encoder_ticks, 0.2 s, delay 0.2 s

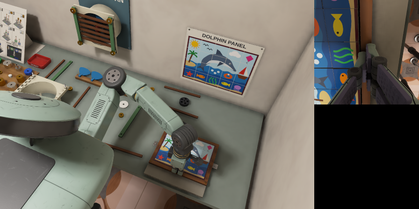R joints -8 109 79 125 68 88 -28, 426 -321 39, 0 -1 -100, -100 0 0, 0. Torso joints 590. Base. Camera -91 -403 1040, 61 23 -76, 39 -92 4
1955,3293,2945,3465,2823,3046,1732,0,590,0,0,2048

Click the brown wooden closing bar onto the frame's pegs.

1958,3285,2965,3472,2840,3033,1728,0,590,0,0,2048
